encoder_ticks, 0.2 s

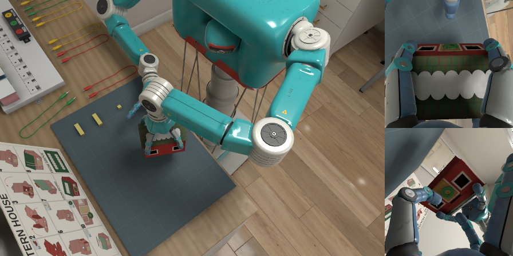R joints 36 37 -72 116 -59 -24 102, 392 31 118, 53 85 5, -3 -4 100, 34, tips 0 -24 111, 96 0 109, 0 24 112, -96 0 108. L joints 83 39 -71 99 90 -90 88, 441 101 146, -1 0 -100, -98 -21 1, 126, tips 0 73 122, 69 0 124, 0 -70 124, -70 0 124. Torso joints 468. Base. Camera 707 453 1017, -35 -31 -88, -71 70 4
2455,2473,1224,3371,1379,1774,3204,34,0,-24,111,96,0,109,0,24,112,-96,0,108,2994,2495,1242,3173,3069,1019,3046,126,0,73,122,69,0,124,0,-70,124,-70,0,124,468,0,0,2048

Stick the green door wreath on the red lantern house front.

2455,2488,1215,3384,1365,1766,3220,35,0,-25,111,97,0,108,0,24,111,-97,0,108,2988,2498,1244,3170,3072,1023,3039,115,0,72,123,65,0,126,0,-66,125,-69,0,124,468,0,0,2048
